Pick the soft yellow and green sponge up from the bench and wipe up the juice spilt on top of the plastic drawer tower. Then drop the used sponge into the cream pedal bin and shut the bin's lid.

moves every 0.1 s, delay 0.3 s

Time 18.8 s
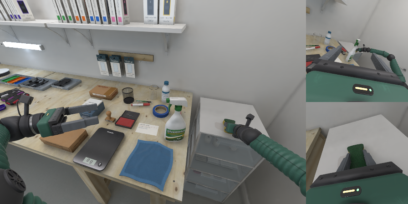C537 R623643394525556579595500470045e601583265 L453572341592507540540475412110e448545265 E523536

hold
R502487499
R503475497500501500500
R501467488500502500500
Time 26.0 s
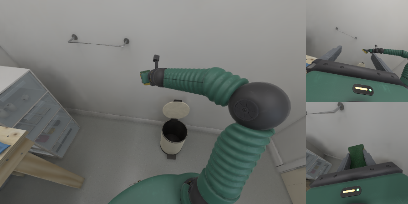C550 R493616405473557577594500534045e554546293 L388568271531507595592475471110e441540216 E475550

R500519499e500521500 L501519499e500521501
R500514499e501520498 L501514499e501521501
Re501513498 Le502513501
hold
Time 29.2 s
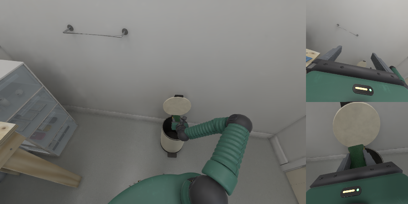C550 R552724395503561579600500496045e594617323 L388568271531507595592475471110e441541216 E475550

R503541510
R501534510
R500525508500500500535
R500513504
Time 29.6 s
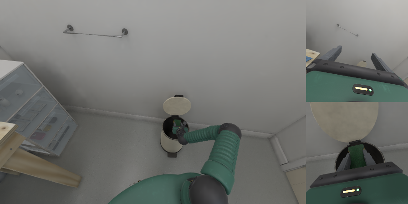C550 R556743398505561579600500493045e592635322 L388568271531507595592475471110e441541216 E475550

hold
R500498500
hold
hold
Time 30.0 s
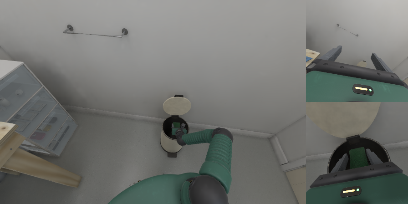C550 R556753401505561579600500493076e587645322 L388568271531507595592475471110e441541216 E475550

hold
hold
R499498500
R499498501
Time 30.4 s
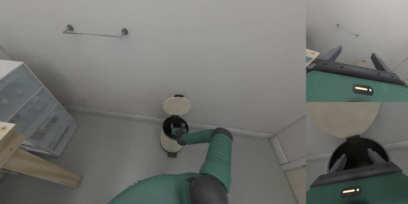C550 R556753401505562579600500493080e587645322 L388568271531507595592475471110e441541216 E475550

hold
hold
hold
R500486499499497496500e500484507
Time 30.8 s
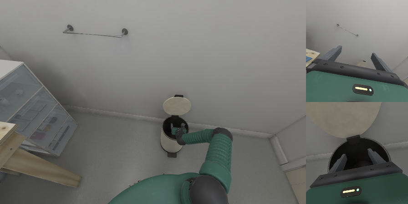C550 R556753401505562579600500493080e587645322 L388568271531507595592475471110e441541216 E475550

R500473499498493493500e502468511
R499463500498489490500
R499458501497487488500
R499458503497487486500
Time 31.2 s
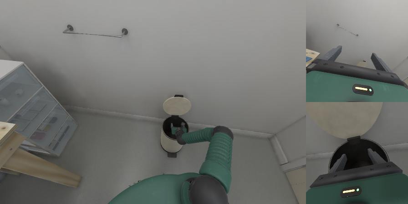C550 R556750401505562578600497496080e587643323 L388568271531507595592475471110e441541216 E475550

R499461505497486486500
R499465507496486486500
R500467508496486487500
R499468508497486487500
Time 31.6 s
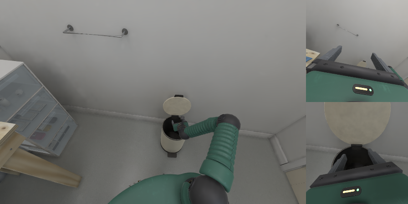C550 R555733402502564576597479515080e587624328 L388568271531507595592475471110e441541216 E475550

R499469509497486486500
R499470509497487486500
R500470510497487487500
R500471510497486487500
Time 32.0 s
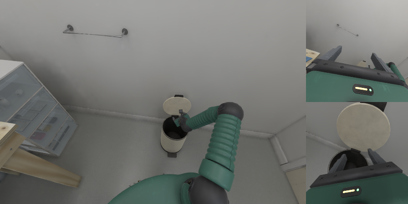C550 R555720405499568573585462536080e581606330 L388568271531507595593475471110e441541216 E475550

R500471510497486486500
R500471510497487486500
R500472510496487487496
R500472511496486487500
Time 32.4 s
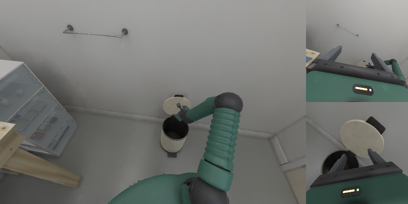C550 R555708410499571570567449554080e573591330 L388568271531507595593475471110e441541216 E475550

R500472512497486486491
R501473515497487486500
R501476518497487487490
R501479525497487487500
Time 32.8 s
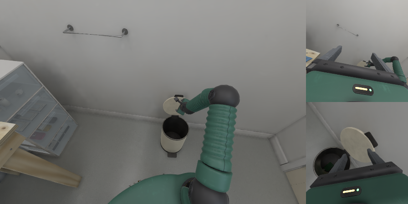C550 R555697414499575566543441568071e564580328 L388568271531507595593475472110e441541216 E475550

R502484529497488487489
R502489529498490489500
R502494525498492492500
R501496515
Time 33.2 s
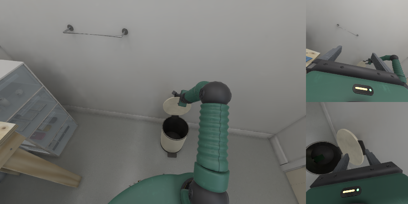C550 R555688424502578563517438576054e554576328 L388568271531507595593475472110e441541216 E475550

hold
R501498499501500500500
hold
hold
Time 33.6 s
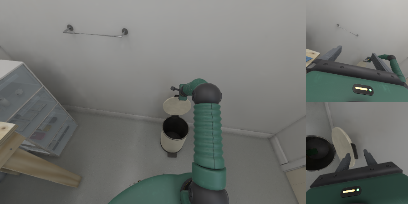C550 R556686432503579561504439579050e550581331 L388568271531507595592475472110e442541216 E475550

R500499500
hold
R500505501
R500518503500501500500
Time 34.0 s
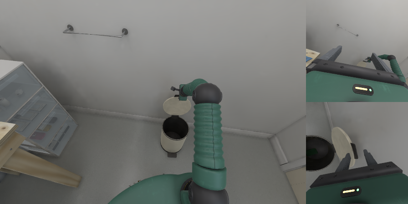C550 R556686432503579561504439579050e550581331 L388568271531507595592475471110e441541216 E475550

R499527504500502500500
R499527504
R499519494502502500495
R498507478504501500500
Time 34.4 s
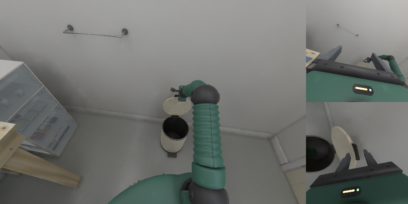C550 R556691433504579561504439579050e550584333 L388568271531507595592475471110e441541216 E475550

R497502461505500500494
R496503452506500500500e501478490
R496507449506500500494e498484492
R495510449505500500500
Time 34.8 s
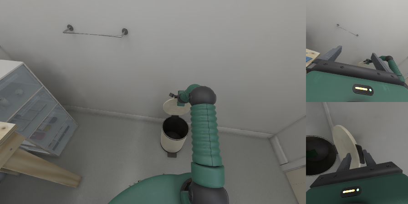C550 R555698428505576564506435576040e548587334 L388568271531507595592475471110e442541216 E475550

R496515450505500500494
R496519451506500500500
R496523453506500500500
R496527455506500499500
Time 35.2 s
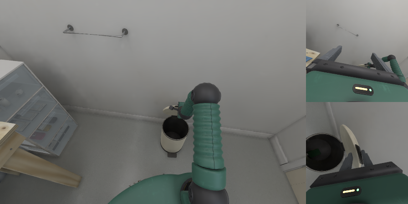C550 R554701408506570571506429570028e549580331 L388568271531507595592475471110e442541216 E475550

R496532458506500499500
R497537460506500500500
R497541464506500500500
R498543469506500500500e497568509
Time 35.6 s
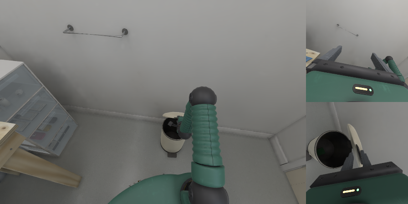C550 R552710390506564576505423564028e549588335 L388568271531507595592475471110e441541216 E475550

R498543475506500499500
R498541479506500499500
R499538484505500500500
R500533488504500500500
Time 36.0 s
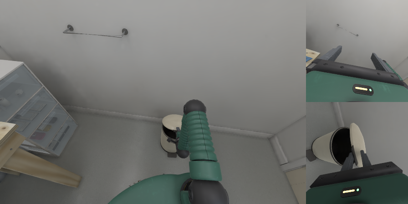C550 R551730374506556582505417556028e549614340 L388568271531507595592475471110e441541216 E475550

R500528492503500500500
R499523495503500500500
R499517496
R500512498501500500500
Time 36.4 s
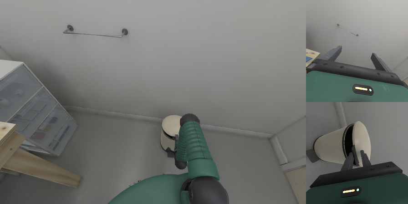C550 R550746368507550586504413550028e549637338 L388568271531507595592475471110e441541216 E475550

R500507499
R500505499
R500503499501500500500
R500502499
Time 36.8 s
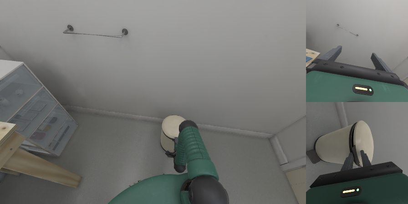C550 R550754367507548588504412548028e549648335 L388568271531507595592475471110e441541216 E475550

R500502499500500500497
R500502500500500500500
R500502500
R501502500
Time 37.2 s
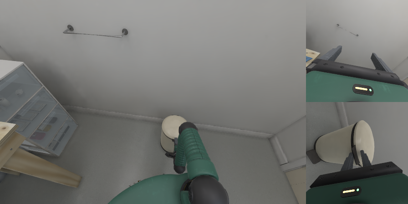C550 R550756367507547588504412547028e549650334 L388568271531507595592475471110e441541216 E475550

R501501500
hold
hold
hold
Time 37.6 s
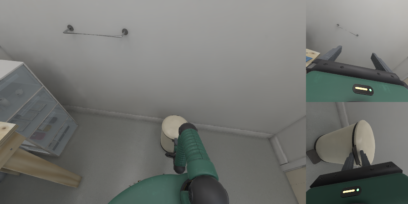C550 R550757367507547588504412547025e549652333 L388568271531507595592475471110e441541216 E475550

hold
R500499499
R500500499
hold
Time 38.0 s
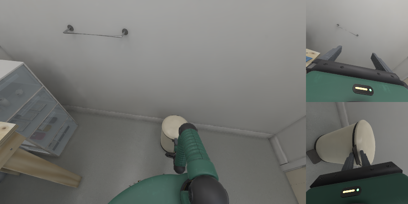C550 R550757367507547588504412547025e549652333 L388568271531507595592475471110e441541216 E475550

hold
hold
R500493489500500500513
R499485479500500500536
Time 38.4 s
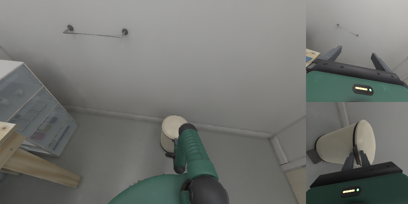C550 R550758367507547588504412547025e549652333 L388568271531507595592475471110e441541216 E475550

R498474476
R498464478501500500540e497482508
R499457486501500500530
R500456494501500500528
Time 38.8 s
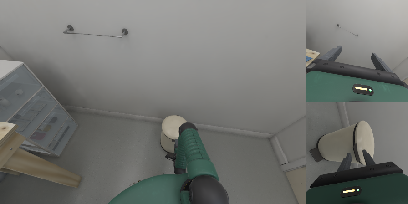C550 R550754361507547588504412547050e549651333 L388568271531507595592475471110e441541216 E475550

R501462498
R501472499
R500484500
hold
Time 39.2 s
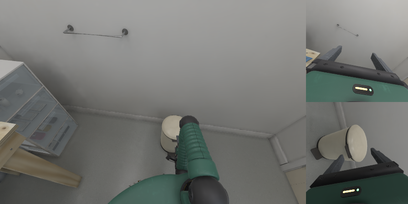C550 R549737356507547588504412547100e549641337 L388568271531507595592475471110e441541216 E475550

hold
hold
hold
hold
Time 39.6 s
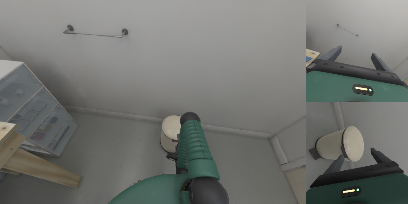C550 R549732356507547588504412547100e549635339 L388568271531507595592475471110e441541216 E475550

hold
hold
hold
hold
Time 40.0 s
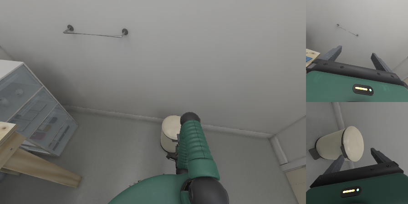C550 R549732356507547588504412547100e549635339 L388568271531507595592475471110e441541216 E475550

hold
hold
hold
hold
